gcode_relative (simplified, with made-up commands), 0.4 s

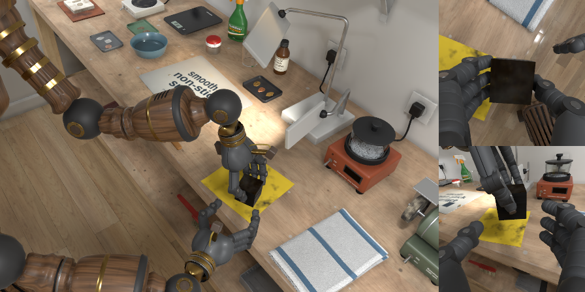R 674 63 1024, 34 94 -9, 94 -34 0, 75, tips 0 -47 145, 23 46 147, 0 46 147, -23 46 147. L 697 136 1036, 32 -12 -94, -34 -94 0, 44, tips 0 31 145, 23 -31 147, 0 -31 147, -23 -31 147. Camera 682 -499 1820, -7 70 -72, 99 14 4

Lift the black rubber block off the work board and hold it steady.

T1 G91 G1 X9.4 Y24.8 Z-0.7 A0.0 B0.0 C0.0 S76.0
T2 G91 G1 X0.0 Y0.0 Z0.0 A0.0 B0.0 C0.0 S28.6
